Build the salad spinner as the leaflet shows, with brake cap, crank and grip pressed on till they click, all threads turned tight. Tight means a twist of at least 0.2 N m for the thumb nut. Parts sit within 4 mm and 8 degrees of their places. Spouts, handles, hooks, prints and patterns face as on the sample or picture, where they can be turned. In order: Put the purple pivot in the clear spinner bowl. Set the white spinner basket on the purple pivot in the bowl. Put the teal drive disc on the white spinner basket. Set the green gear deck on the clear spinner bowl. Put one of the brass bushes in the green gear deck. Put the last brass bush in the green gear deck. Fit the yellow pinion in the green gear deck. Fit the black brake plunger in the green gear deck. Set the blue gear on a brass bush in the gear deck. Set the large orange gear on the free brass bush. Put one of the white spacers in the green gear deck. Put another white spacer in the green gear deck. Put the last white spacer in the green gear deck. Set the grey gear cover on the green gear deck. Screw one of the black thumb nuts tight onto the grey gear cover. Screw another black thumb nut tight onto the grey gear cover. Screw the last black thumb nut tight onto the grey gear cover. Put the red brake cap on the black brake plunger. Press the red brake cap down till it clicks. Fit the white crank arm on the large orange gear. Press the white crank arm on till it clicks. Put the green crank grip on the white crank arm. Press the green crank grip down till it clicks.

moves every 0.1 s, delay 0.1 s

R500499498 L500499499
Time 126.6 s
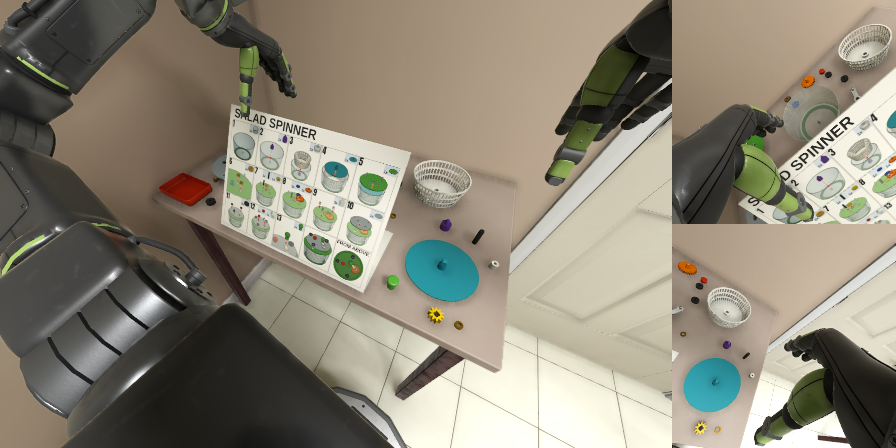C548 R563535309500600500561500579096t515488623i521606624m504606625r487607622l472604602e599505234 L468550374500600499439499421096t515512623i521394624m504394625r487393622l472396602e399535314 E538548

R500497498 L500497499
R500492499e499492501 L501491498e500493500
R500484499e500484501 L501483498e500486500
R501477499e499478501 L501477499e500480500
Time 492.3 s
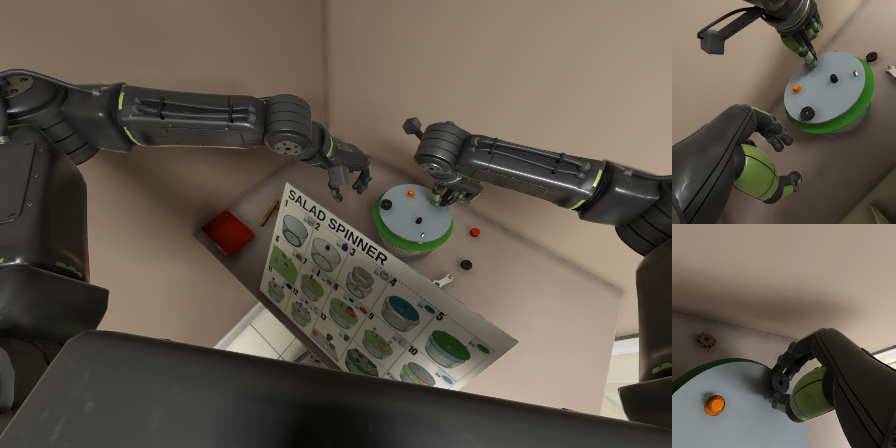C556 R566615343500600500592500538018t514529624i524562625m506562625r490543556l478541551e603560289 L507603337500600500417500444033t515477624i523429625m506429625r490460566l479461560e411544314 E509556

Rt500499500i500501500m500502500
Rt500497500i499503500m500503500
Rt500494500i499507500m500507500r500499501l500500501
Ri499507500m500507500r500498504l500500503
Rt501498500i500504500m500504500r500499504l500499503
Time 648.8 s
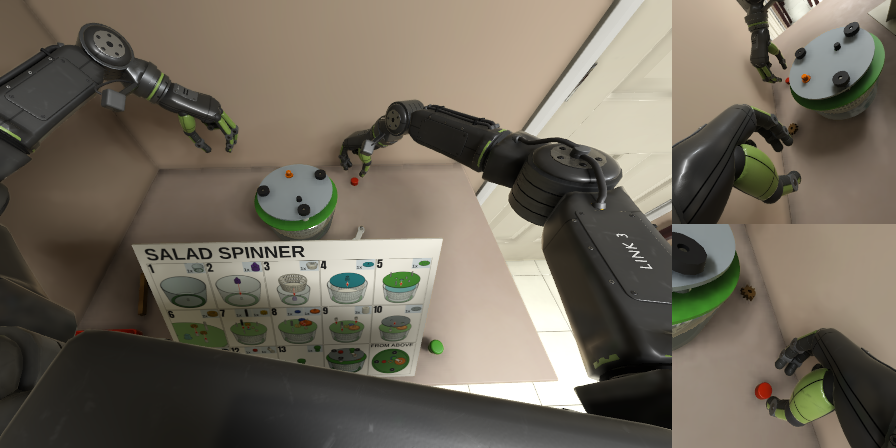C556 R515626380500600499425500566035t515522625i524572626m506572625r490540566l479539560e573561303 L431596366501600500402501478032t515477624i524430625m506429625r490460566l478461559e385554293 E509556

hold
hold
hold
L505496495500502500500t500503501i500497501m500498501
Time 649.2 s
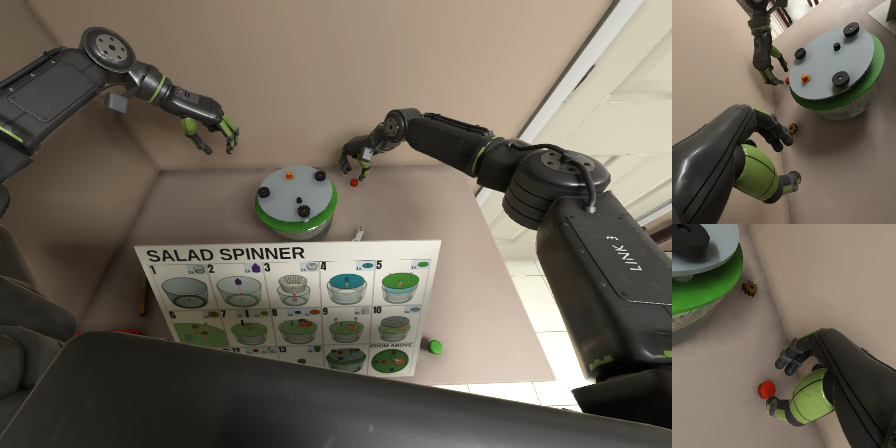C556 R515628380500600500425500566035t515522625i524572626m506572625r490540566l479539560e572563303 L431596366501600500402501478032t515477624i524430625m506429625r490460566l478461559e385554293 E509556

L510494491500505501500
L518493484501509501500i500498500
R501499498 L525493477500513500500
L528495473500515500500
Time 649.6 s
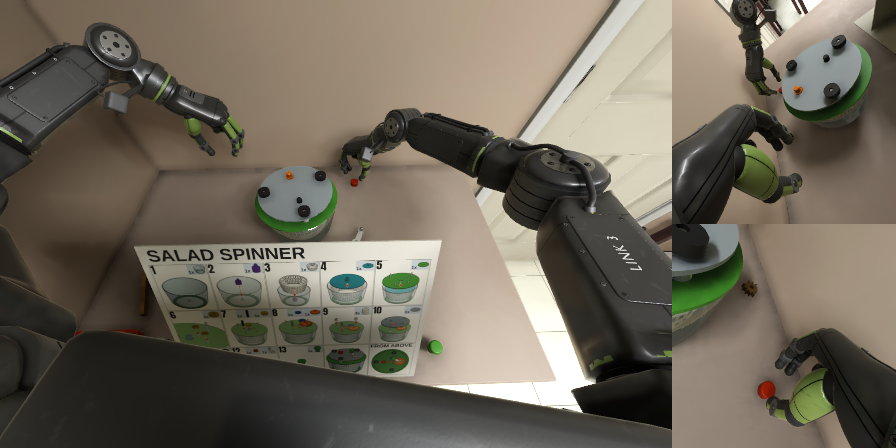C556 R515628380500600500425500566035t515522625i524572626m506572625r490540566l479539560e572562303 L437594361500600501401500488037t514480625i524427626m506427626r490460566l478461559e385553293 E509556

L530497473500515500500
L530500472500515500500
L530502472500516500500
L529505474500515500500
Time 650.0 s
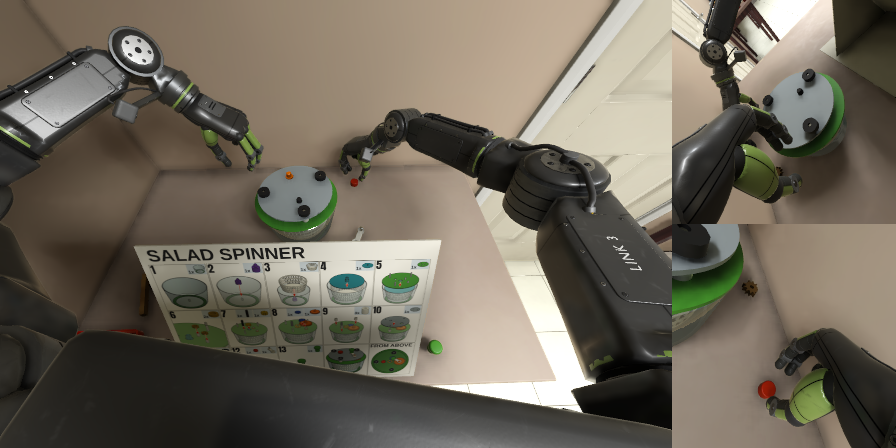C556 R515629380500600500425500566035t515522625i524572626m506572625r490540566l479539560e572563303 L449594350500600501401500511038t514480625i524427625m506427626r490460566l479461559e385554293 E509556

L526508477499514500500
L519508482499511500500e505503505
L512506488500507499500e503501503
L506502494e502501502
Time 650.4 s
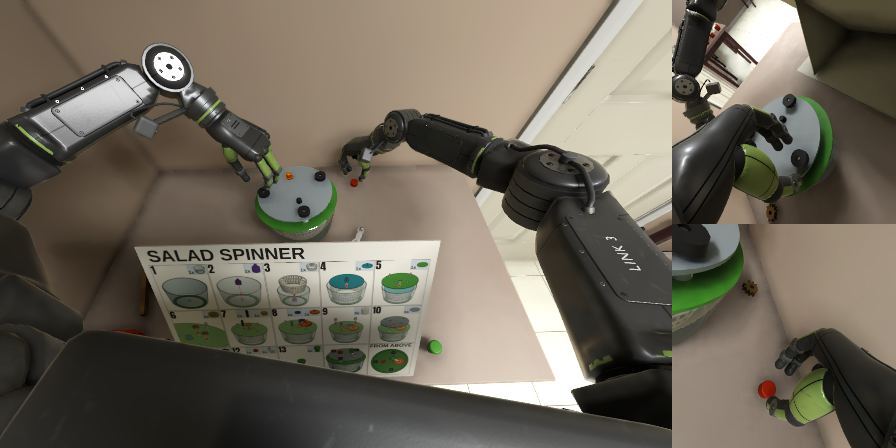C556 R515629380500600500425500566035t515522625i524572626m506572625r490540566l479539560e572563303 L458598341500600500404500529038t514480625i524427625m506427626r490460566l478461559e388557296 E509556

Le501501501
L501498499500500500500
hold
L501500499t501497499m500501499
L500502500t501498500i500502500
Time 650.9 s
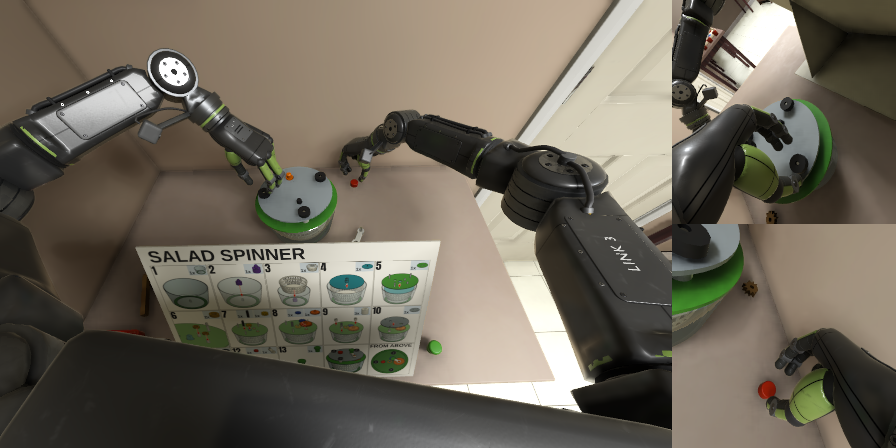C556 R515629380500600500425500566035t515522625i524572626m506572625r490540566l479539560e572563303 L459599341501600500405501531038t514480625i524427625m506427626r490460566l479460559e388557296 E509556

L500505500m500501500
L501508500500500501500
L501511500
L501511499
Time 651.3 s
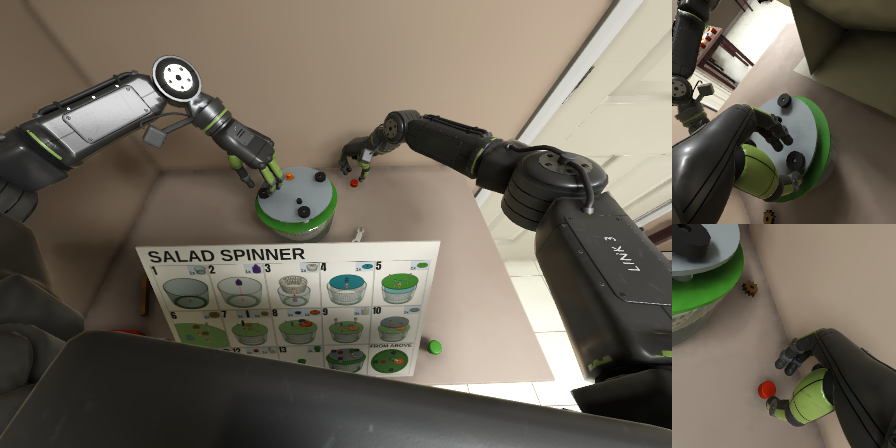C556 R515629380500600500425500566035t515522625i524572626m506572625r490540566l479539560e572563303 L459602341500600500405500531034t515478625i524429625m506428625r490460566l479460559e388558296 E509556

L501509499
L501506499
L501503499
hold
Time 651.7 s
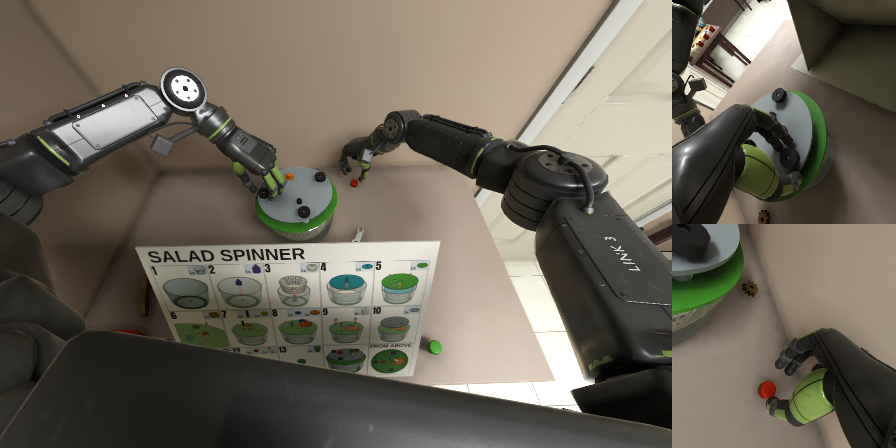C556 R515629380500600500425500566035t515522625i524572626m506572625r490540566l479539560e572563303 L459606341500600500405500531034t515478625i524429625m506428625r490460566l479461559e388559296 E509556

hold
Lt500494500i500505500m500505500
hold
Lt500494500i500505500m500505500
Lt500495500i500505500m500505500
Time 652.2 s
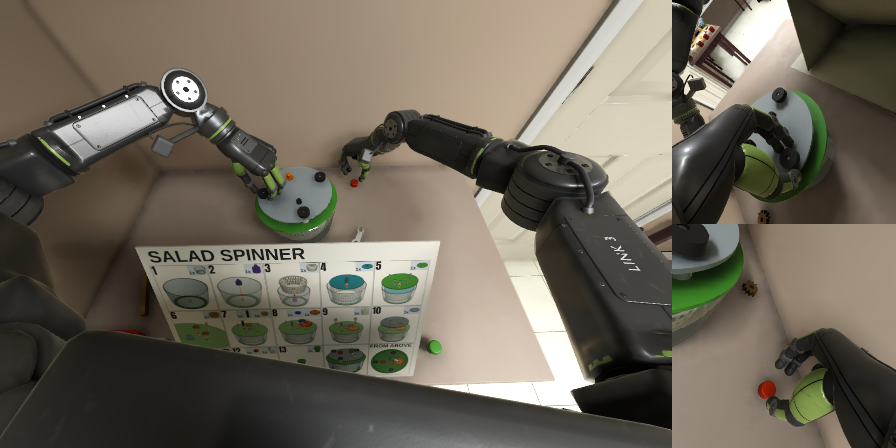C556 R515629380500600500425500566035t515522625i524572626m506572625r490540566l479539560e572563303 L459606341500600500405500531026t515473625i524433625m506432625r490460566l479461559e388559296 E509556

Lt500495500i500505500m500505500
Lt500500499i499500500m500505500
Li500499499m500506499
Lt500491498i499505499m500502499r500499499
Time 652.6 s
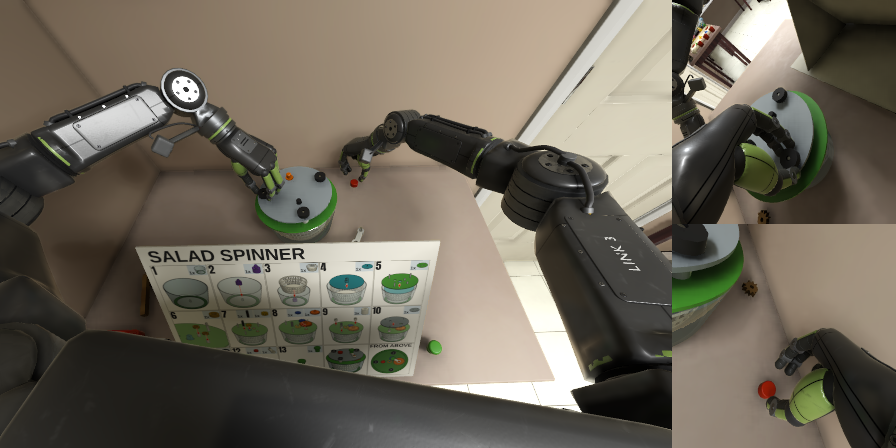C556 R515629380500600500425500566035t515522625i524572626m506572625r490540566l479539560e572563303 L459606341500600500405500531020t515471625i524435626m506437626r490460566l478461559e388559296 E509556

Lt501484496i499508498m500504497r500500497l500500497
Lt501488498i499506499m500502498l501500497
Lt501488497i499506498m500504498r500500497
Lt501487497i499508498m500505498r500500497l501499498
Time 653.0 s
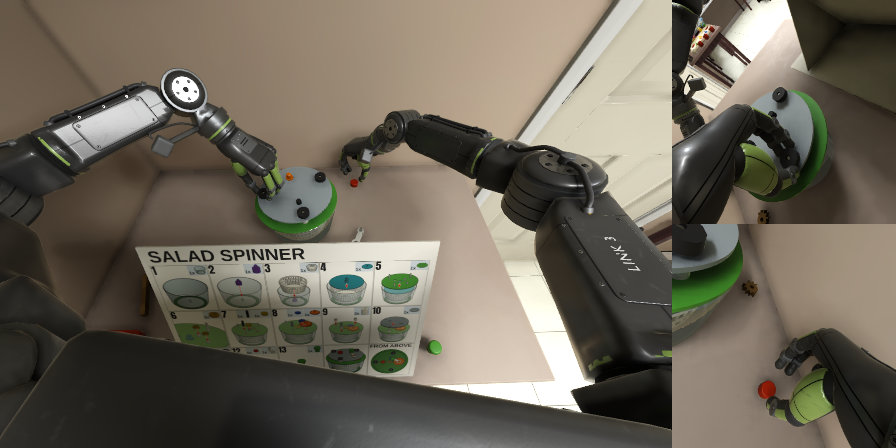C556 R515629380500600500425500566035t515522625i524572626m506572625r490540566l479539560e572563303 L459606341500600500405500531019t515470625i524435626m506437625r490460564l479460557e388559296 E509556

Lt501486496m500506498r500500497l500500498
Lr500500497l500500498
Lr500500497l500500498
Ll500499498
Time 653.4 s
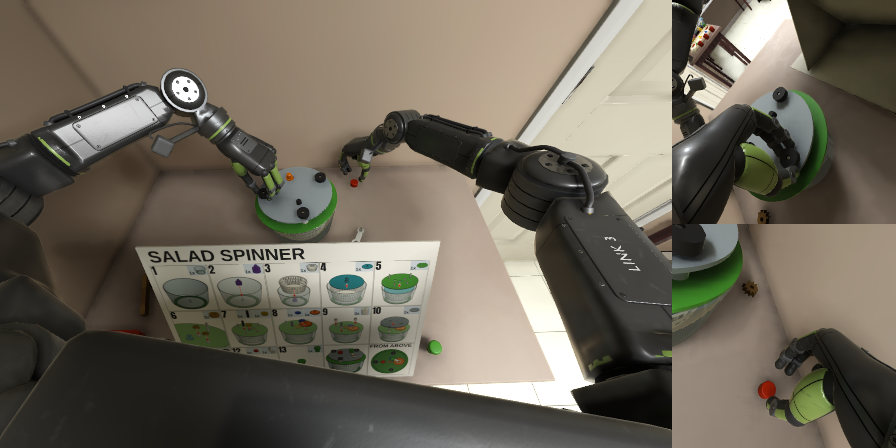C556 R515629380500600500425500566035t515522625i524572626m506572625r490540566l479539560e572563303 L459606341500600500405500531018t515470625i524435626m506437625r490460560l479460554e388559296 E509556

Lr500499498l500499498
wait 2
L501498499r500499499l500499499
L501496499
L501495499
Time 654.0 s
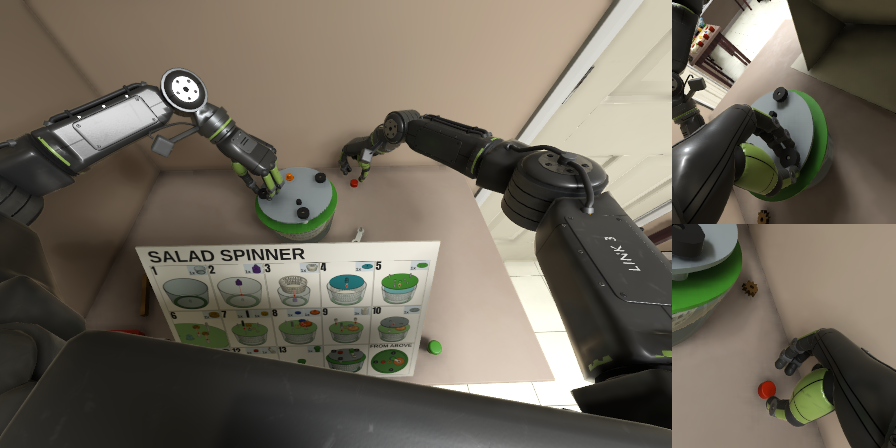C556 R515629380500600500425500566035t515522625i524572626m506572625r490540566l479539560e572563303 L459606341500600500405500531018t515469625i524435626m506437625r490459557l478458552e388559296 E509556

L501494498t502487497i499509498r499499499
L501495498
L502496498
Lt502486496i498510497m500507497r500499499
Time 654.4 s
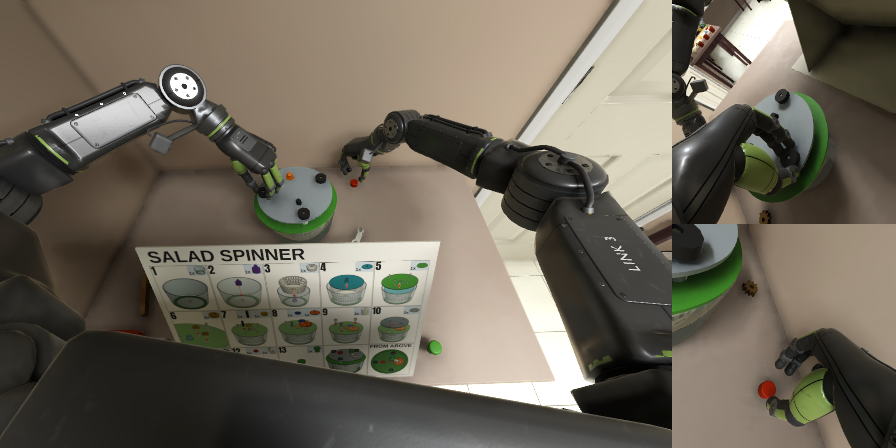C556 R515629380500600500425500566035t515522625i524572626m506572625r490540566l479539560e572563303 L459605341500600500405500531018t515469625i524435626m506437626r490458556l478458551e388559296 E509556

L502498499t502484495i498511497m500508497
L502500499t502482494i498512496m500508496
L502501499
L501501499
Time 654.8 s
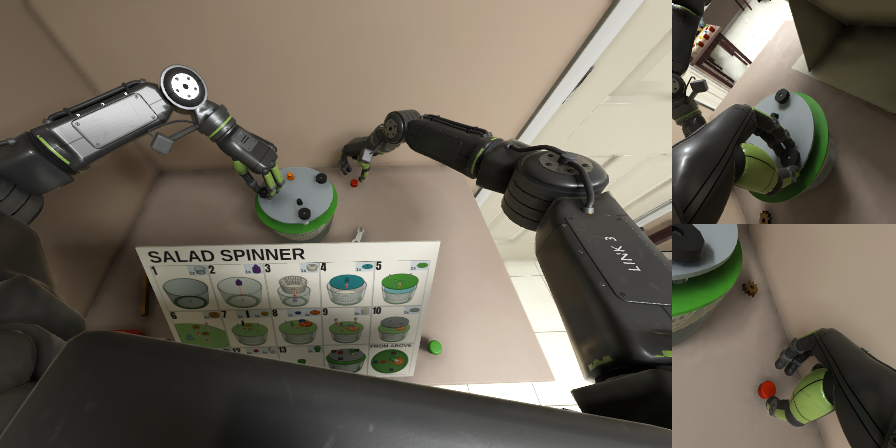C556 R515629380500600500425500566035t515522625i524572626m506572625r490540566l479539560e572563303 L460605341500600500405500531017t515469625i524435626m506438625r490457556l478458551e389559296 E509556

L501502499t502487496i499509497m500505498
L501502498
L501502498
L500501498i498508498
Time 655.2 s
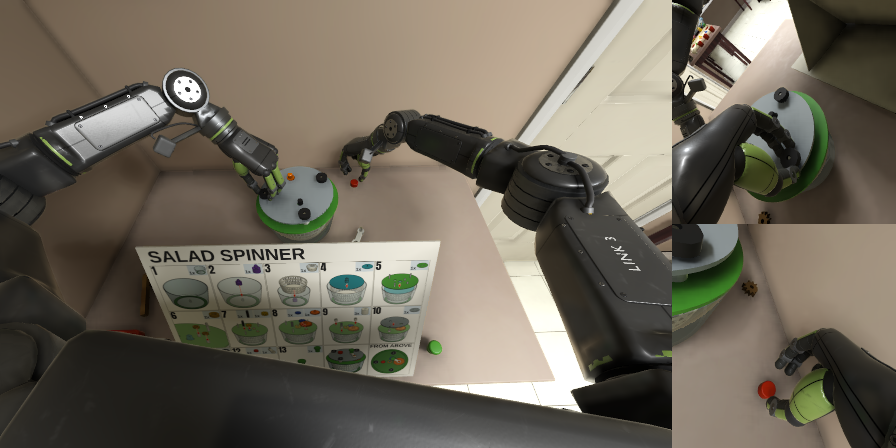C556 R515629380500600500425500566035t515522625i524572626m506572625r490540566l479539560e572563303 L460606341500600500405500531018t516470625i524436625m507438625r490457556l478458551e389560296 E509556

L500501499
Lt502485496
Lt502483495i499510497m499505498
Lt502482495m499506498
Lt502481494i498511497
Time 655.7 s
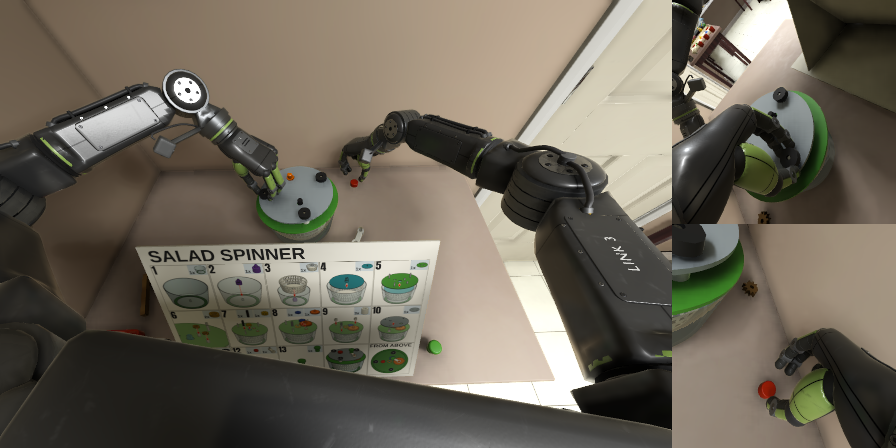C556 R515629380500600500425500566035t515522625i524572626m506572625r490540566l479539560e572563303 L460606341500600500405500531018t516470625i524436626m506438625r490457556l478458551e389560296 E509556

hold
L501499498
L501496499
L501494499
L501494499t502487496i499509497m500504498
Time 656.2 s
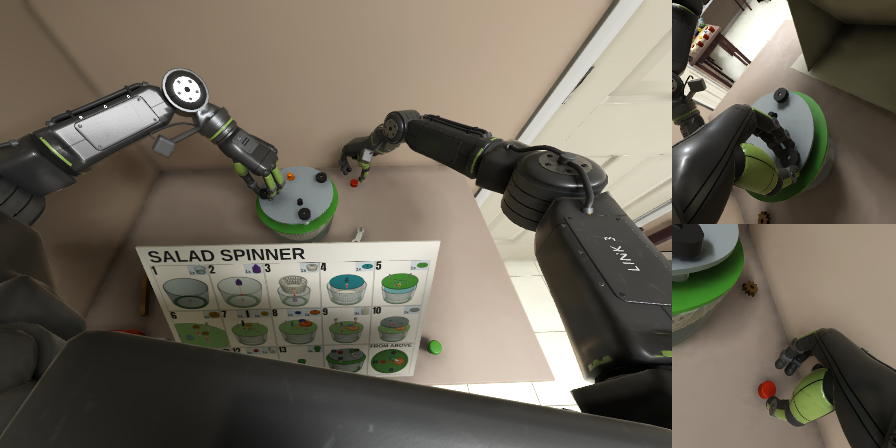C556 R515629380500600500425500566035t515522625i524572626m506572625r490540566l479539560e572563303 L460606341500600500405500531017t515469625i524435626m506438625r490457556l478458551e389560296 E509556

L500495499
L500497501
hold
L501499500t502485496i498510497m500505498
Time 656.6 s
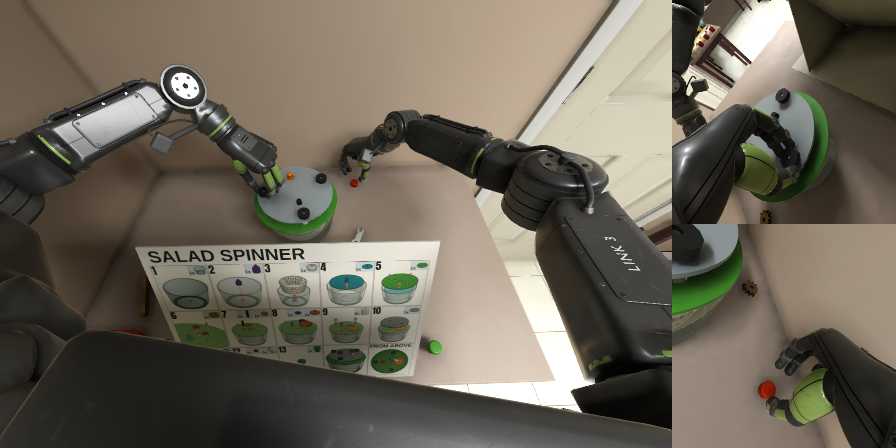C556 R515629380500600500425500566035t515522625i524572626m506572625r490540566l479539560e572563303 L460605342500600500405500531018t516469624i524435626m506438625r490457556l478458551e389559296 E509556

L501500499t502484496i498511497m500506498
L501501499t502485496i498510497m500505498
L501502498t502487496
L501502498
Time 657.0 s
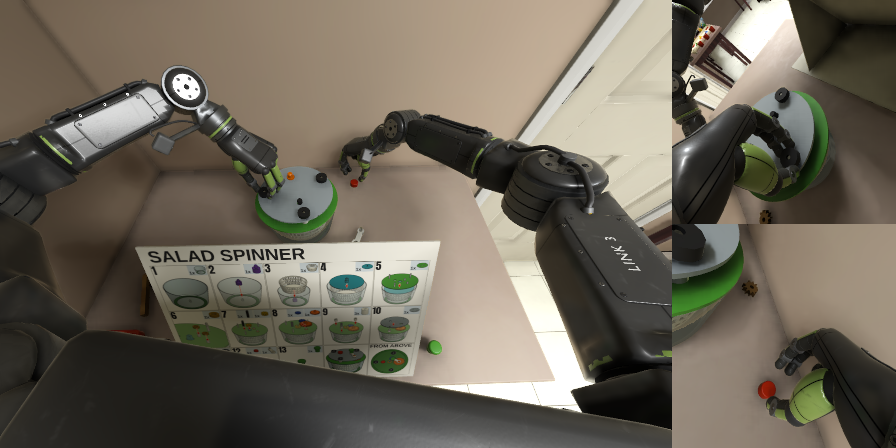C556 R515629380500600500425500566035t515522625i524572626m506572625r490540566l479539560e572563303 L460605342500600500405500531018t515469625i524435626m506438625r490457556l478458551e389559296 E509556

L501501499
L501501499m500504499
hold
Lt502485496
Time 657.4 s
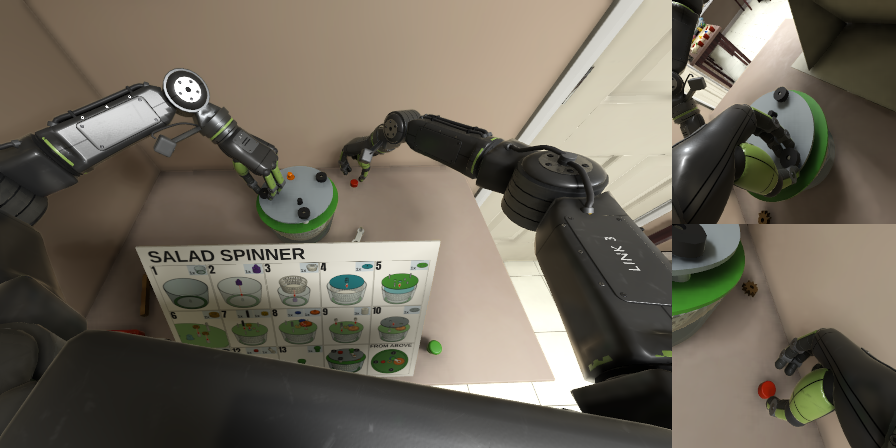C556 R515629380500600500425500566035t515522625i524572626m506572625r490540566l479539560e572563303 L460606342500600500405500531018t515470625i524436625m506438625r490457556l478458551e389560296 E509556

Lt502484495i499510497m500505498
Lt502482495i499511497
L500499499t503481495m500506498
L500498499
L500495499i498512496
L501493499t502487496i498510497m500504499
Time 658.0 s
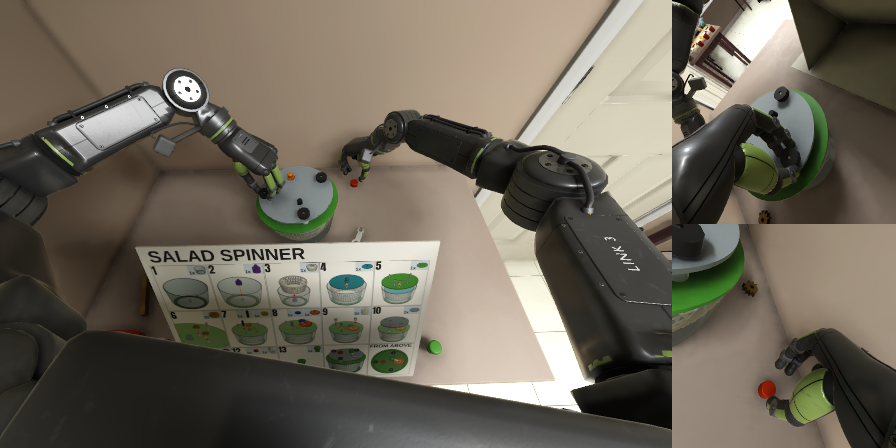C556 R515629380500600500425500566035t515522625i524572626m506572625r490540566l479539560e572563303 L460606342500600500405500531017t516469625i525436626m506438625r490457556l478458551e389560296 E509556

L501492498
L501494498m500504498
L501495499m500505498
L501497499t502485495i498511496m500506497
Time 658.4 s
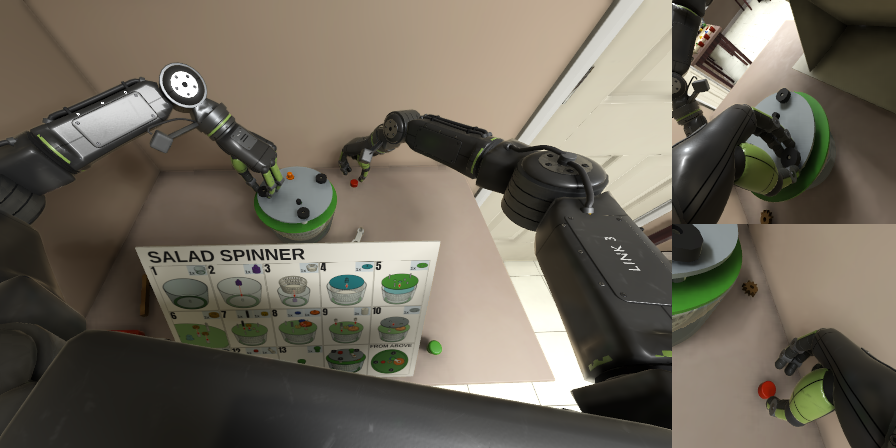C556 R515629380500600500425500566035t515522625i524572626m506572625r490540566l479539560e572563303 L459604341500600500405500531018t516469625i524435626m506438626r490457556l478458551e389559296 E509556

L501499499t502483495i498512496
L501500499t502482495m500507497
L501501499
L501501499e500497501
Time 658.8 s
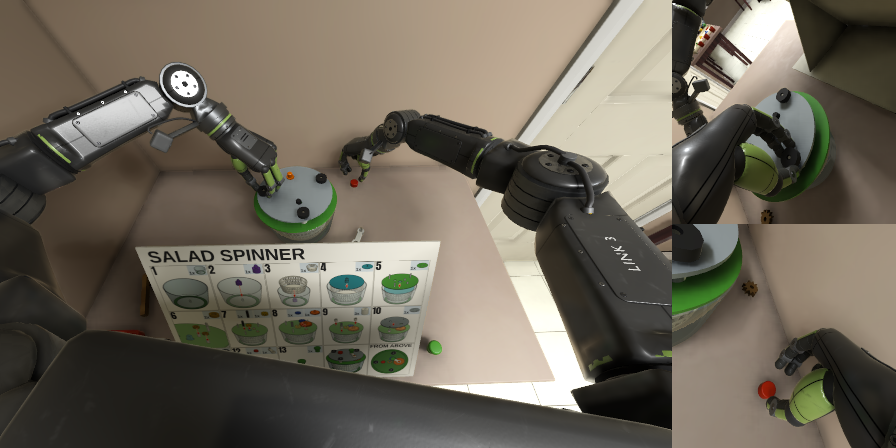C556 R515629380500600500425500566035t515522625i524572626m506572625r490540566l479539560e572563303 L460604342500600500405500531017t516469625i525436625m506438625r490457556l478458551e389559296 E509556

L501501499
L500500499t502485496m499505498
L500501498t502487496i498510497m499504498
L501502498
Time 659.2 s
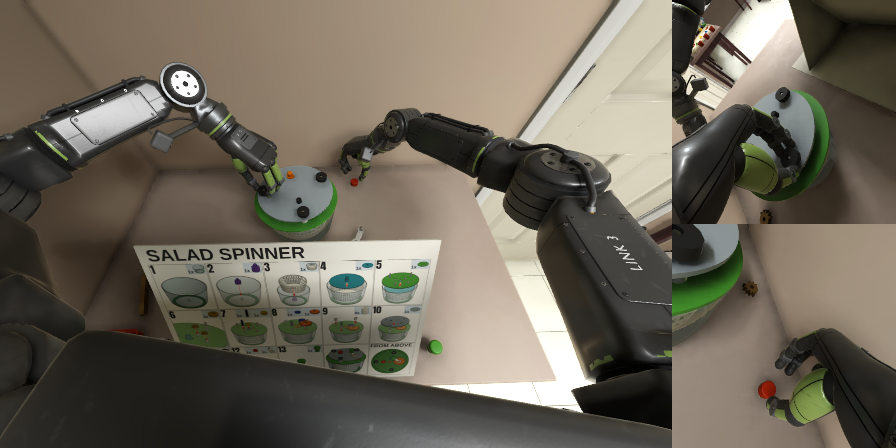C556 R515628380500600500425500566035t515522625i524572626m506572625r490540566l479539560e572562303 L460604342500600500405500531017t516469625i525436625m506438625r490457556l478458551e389558297 E509556

L501502499
L501501499m500503499
hold
hold
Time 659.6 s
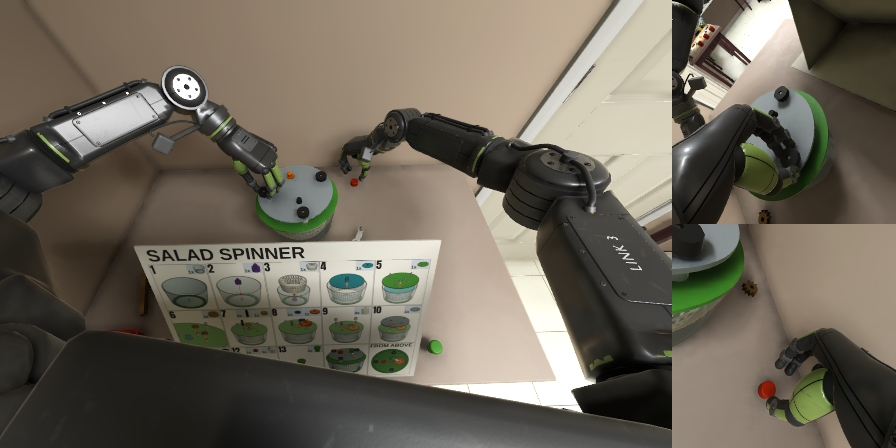C556 R515628380500600500425500566035t515522625i524572626m506572625r490540566l479539560e572563303 L459605342500600500405500531018t516470625i524436625m506438625r490457556l478458551e389558297 E509556

L501498499
L501495499
L501493499
L501492498
L502493499
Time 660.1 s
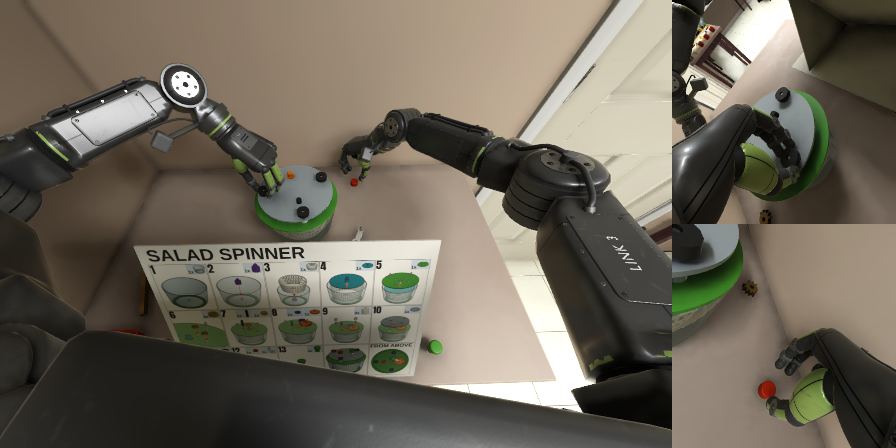C556 R515629380500600500425500566035t515522625i524572626m506572625r490540566l479539560e572563303 L460604342500600500405500531018t516470625i524436625m506438625r490457556l478458551e389558297 E509556

L503495500m500504498
L503497500t503485496i498511497m500505498
L502499499t503483495i498512496m500506498
L501500499t503482495
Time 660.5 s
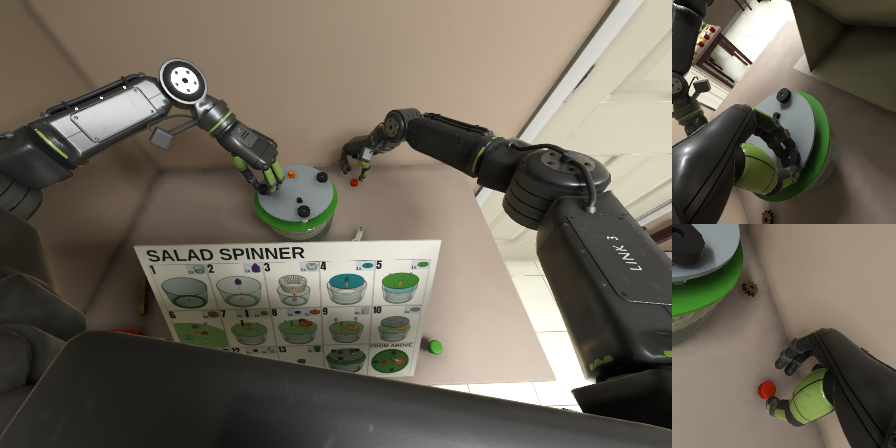C556 R515628380500600500425500566035t515522625i524572626m506572625r490540566l479539560e572562303 L460603342500600500405500531018t516469625i524435626m506438625r490457556l478458551e389557297 E509556

L501501499
L501501499
L501501499
L501501498
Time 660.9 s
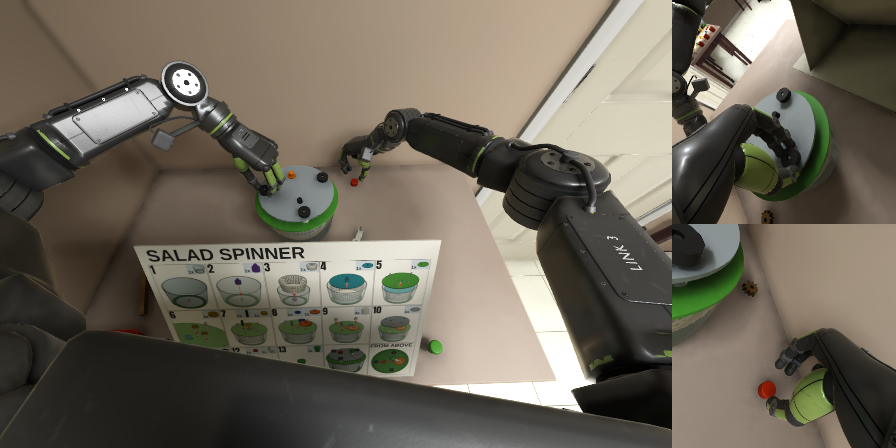C556 R515628380500600500425500566035t515522625i524572626m506572625r490540566l479539560e572562303 L460604342500600500405500531017t516469625i525436625m506438625r490457556l478458551e389558297 E509556

L501501498
L501501499
L501501499
hold
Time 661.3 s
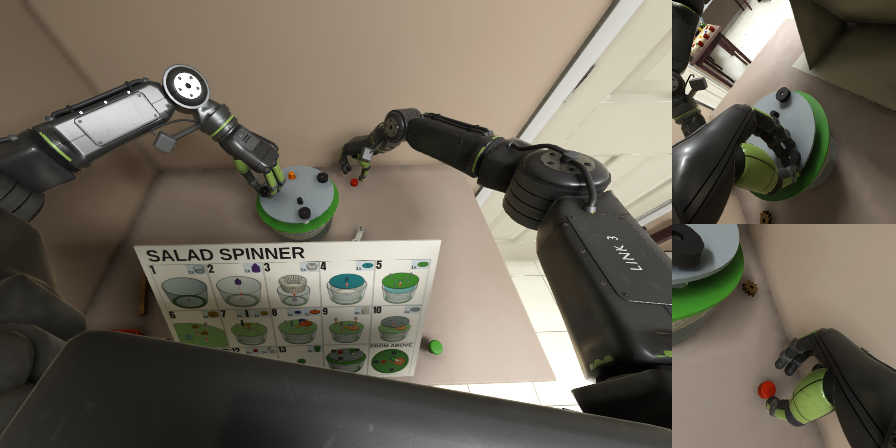C556 R515628380500600500425500566035t515522625i524572626m506572625r490540566l479539560e572562303 L460605342500600500405500531017t516469625i525436625m506438625r490457556l478458551e389558297 E509556

hold
R501504499 L501500499t502486496i498509497m500504498
R502509498 Lt501495499i499503499m500501499
R502514498 Lt500501500i500499500m500499500
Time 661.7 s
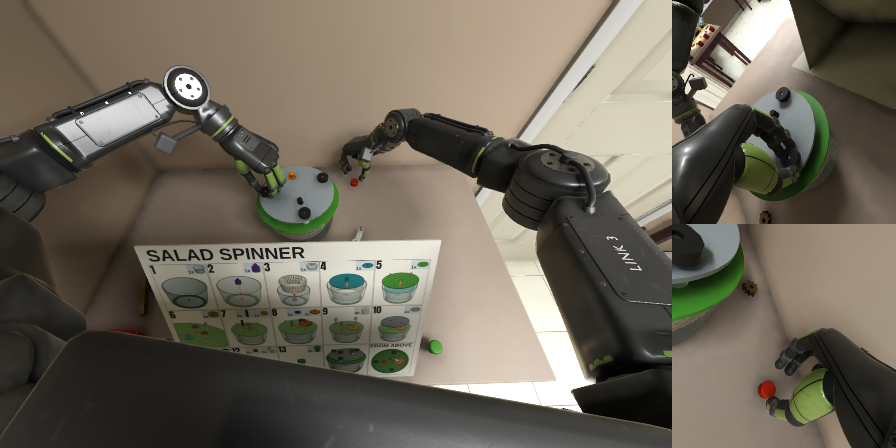C556 R515629380500600500425500566035t515522625i524572626m506572625r490540566l479539560e572563303 L460605342500600500405500531017t516470625i525436625m506439625r490457556l478458551e389558297 E509556

R502515498 L501499498t500503500i500497500m500497500
R501512498 L500495499t500505500i500495500m500495500
R501506499 L500489499t500508499i500492500m500491500r500500503l501502503
L498480501500498500500t500506499i499496500m500493500r500501504l500501503
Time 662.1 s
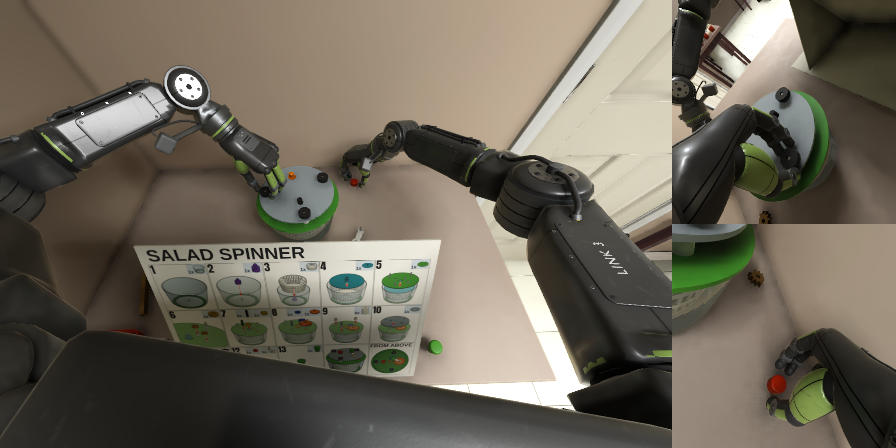C556 R515636380500600500425500566035t515522625i524572626m506572625r490540566l479539560e571567303 L460605342500600500405500531024t515473625i525432625m506435625r490457556l478458551e389558297 E509556

L494474504500496500500t500503500r500502507l500502505
L486474511500492500500m500499500r500501504l500501503
R500500498500501500500t501500500 L478479518500488500500t500499500r500499503
L473486522500485500500r500500502l501500502
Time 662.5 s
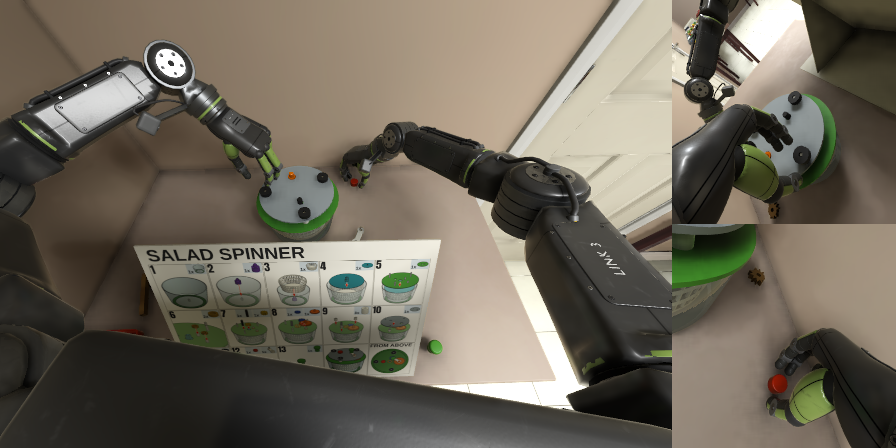C556 R515636380500600500425500566035t515522625i524572626m506572625r490540566l479539560e570568303 L457596345500600500403500525036t515479625i524428625m506428625r490459562l478460556e388555296 E509556

L470492524500484500500r500500502
L469496526500484500500e496496495
L469498526500484500500r500501501l500500502e498495498
L471500524501484501500r500501501
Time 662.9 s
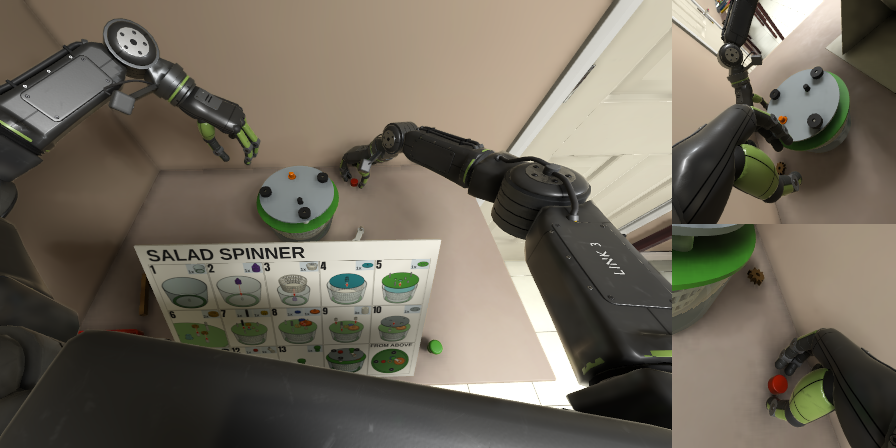C556 R515636380500600500425500567035t515522625i524572626m506572625r490540566l479539560e570567303 L444592356500600500400501502034t515478624i524428625m506428625r490459564l479461558e386554294 E509556

L473503522501485501500r500501501
L480504516500489500500
L488504510500493500500
Rt501501499 L495501504
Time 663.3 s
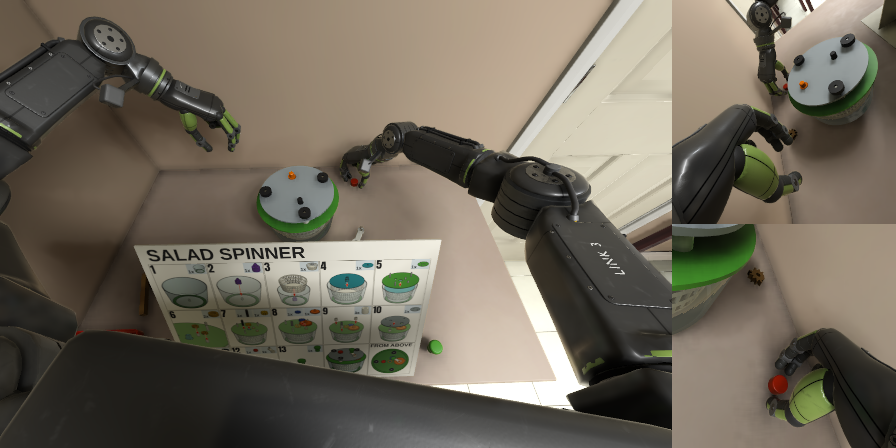C556 R515636380500600500425500567035t515522625i524572626m506572625r490540566l479539560e570567303 L433594365500600499402500481034t515478624i524428625m506428625r490460566l478461560e386553294 E509556

hold
hold
Rt500499501
Rt500499501i499501500
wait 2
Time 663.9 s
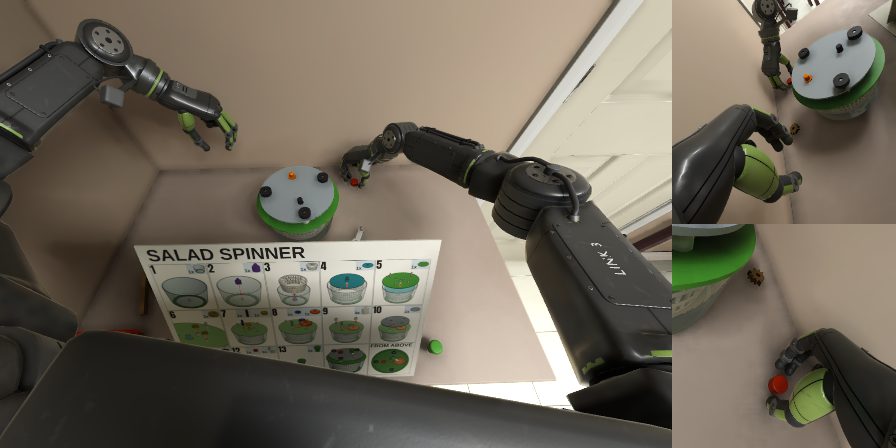C556 R515636380500600500425500567035t515522624i523572625m506572625r490540566l479539560e571567303 L431594367500600500402500478034t515478624i524428625m506428625r490460566l478461560e386553294 E509556

R501499499 L502498499
Rt500499500
Ri501500500
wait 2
Rt500505500i500495500m500495500
hold
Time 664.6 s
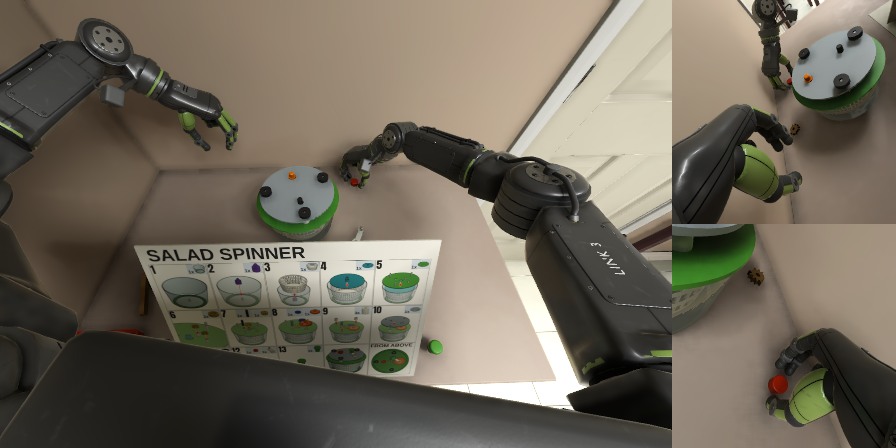C556 R515636380500600500425500567035t515522624i524572625m506572625r490540566l479539560e571567303 L431594367500600500402500478034t515478624i524428625m506428625r490460566l478461560e386553294 E509556

Ri500494500m500495500
Rt500505500i500494500m500495500
Ri500494500m500495500
Rt500505500i500494500m500495500
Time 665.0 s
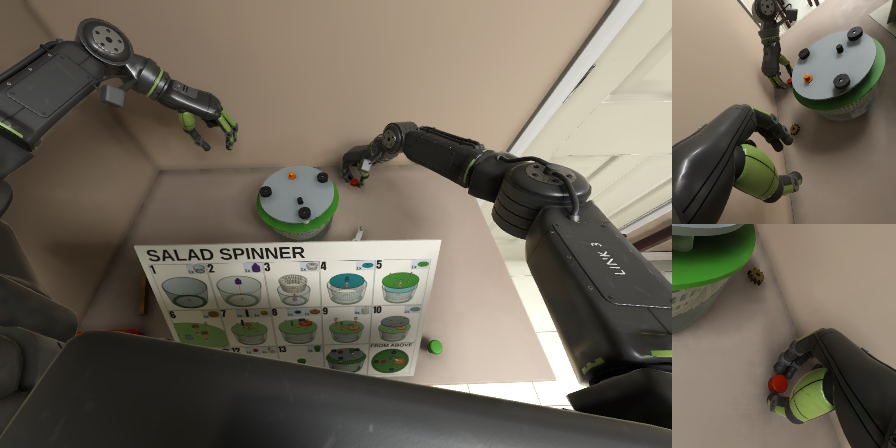C556 R515636380500600500425500567024t515527624i524565626m506565625r490540566l479539560e571567303 L431594367500600500402500478034t515478624i524428625m506428625r490460566l478461560e386553294 E509556

Rt499500500i500494500m500495500
Rt500503499i500498499m500499499
Rt500509497i499497498m500498498r500500499l500500498
Rt501516496i499495498m500496498r500500497
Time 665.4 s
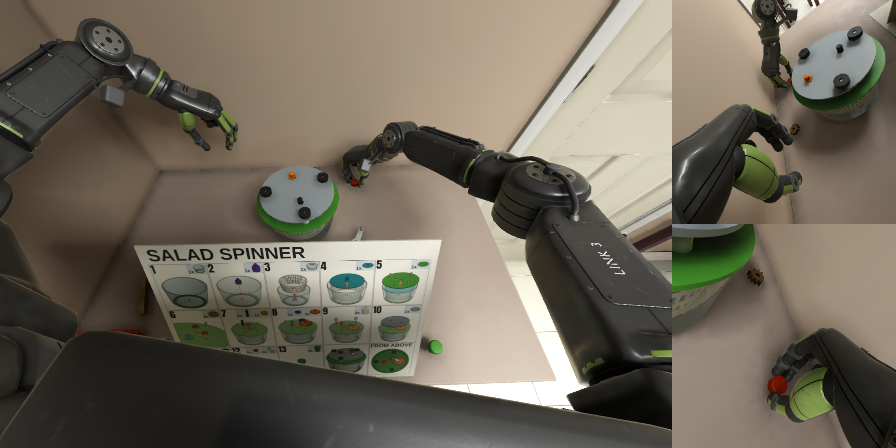C556 R515636380500600500425500567019t515527625i524560626m506561626r490540566l479539560e571567303 L431594367500600500402500478034t515478624i524428625m506428625r490460566l478461560e386553294 E509556

Rt502516496i499494498m500494498l501500497
Ri499493498r500500497
Rm499492497r500500497l501501497
Rr500500497
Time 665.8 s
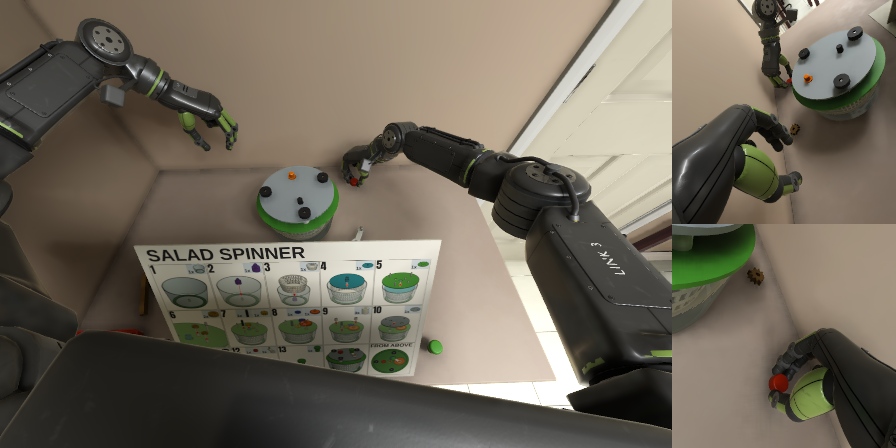C556 R515636380500600500425500567016t515530624i524561625m507562625r490540563l479539557e571567303 L431594367500600500402500478034t515478624i524428625m506428625r490460566l478461560e386553294 E509556

R501497498r500500497l500500498
R501493498i498493498m500493497r500500497l500500498
R501483499
R501470499500499500500r500501498l500501498
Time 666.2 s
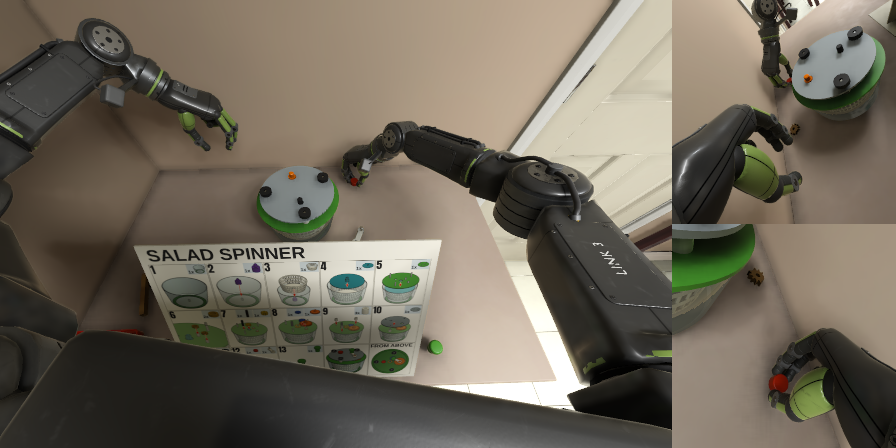C556 R515635380500600500426500567016t516530624i524561625m506561625r490540559l479540554e571567303 L431594367500600500402500478034t515478624i524428625m506428625r490460566l478461560e386553294 E509556

R500458498500497500500e506476502
R498452496500494500500e504473503
R496449493500490500500t501514496r499501499l500501499
R493449490500486500500
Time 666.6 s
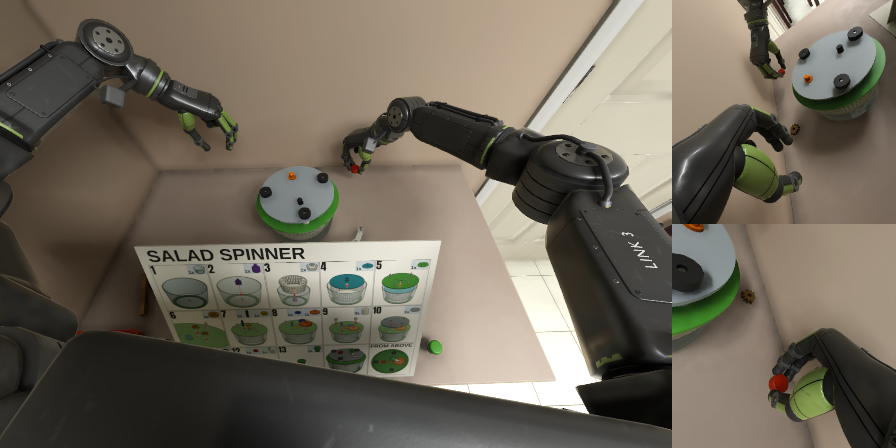C556 R515620380500600500423500563016t516530624i524561625m506561625r491541557l479541552e574558303 L431594367500600500402500478034t515478624i524428625m506428625r490460566l478461560e386553294 E509556

R490451485500483500500
R486456479500482500500r500502499
R481465473500482500500e496483501
R475474467499482500500 Le501499501
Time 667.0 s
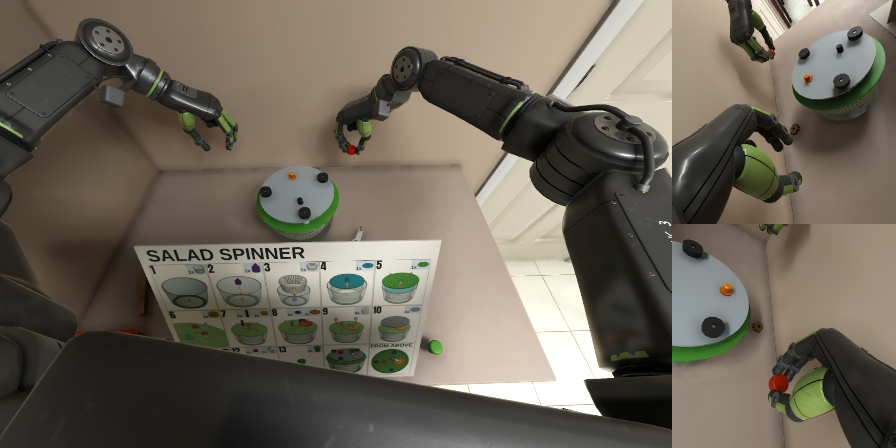C556 R510599374500600500410500543016t516530624i524561625m506561625r490542556l478542551e575549304 L431594367500600500402500478034t515478624i524428625m506428625r490460566l478461560e386553294 E509556

R471484461499482500500
R470491459500482501500
R470501458500482500500
R469502458500482500500
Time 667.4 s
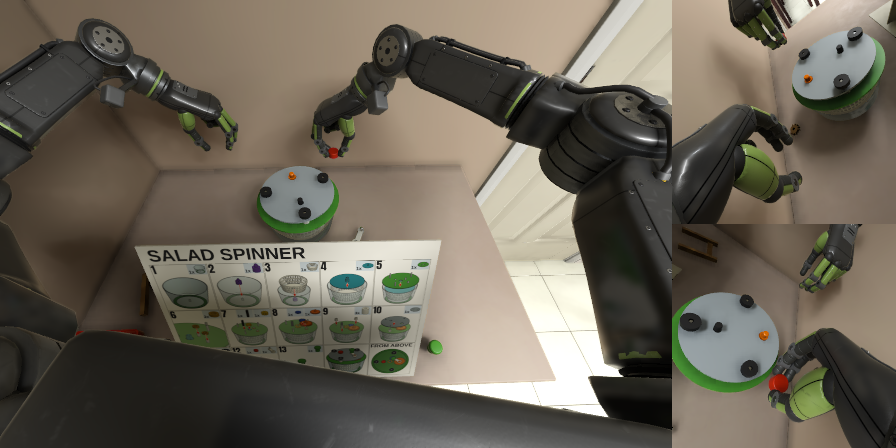C556 R498592359500600500402500517016t516530624i524561625m506561625r490543556l478542551e575545304 L431594367500600500402500478034t515478624i524428625m506428625r490460566l478461560e386553294 E509556

R470505459499482500500
R473510463499483501500
R479512470500487501500
R488511480500491500500
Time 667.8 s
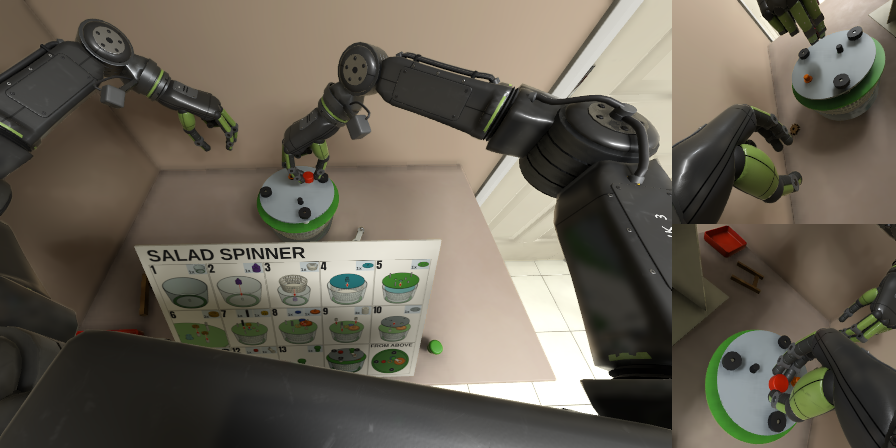C556 R485595342500600500400500491016t516530624i524561625m506561625r490543556l478542551e570548305 L431594367500600500402500478034t515478624i524428625m506428625r490460566l478461560e386553294 E509556

R494507489500495500500
hold
R501500498
R501499499
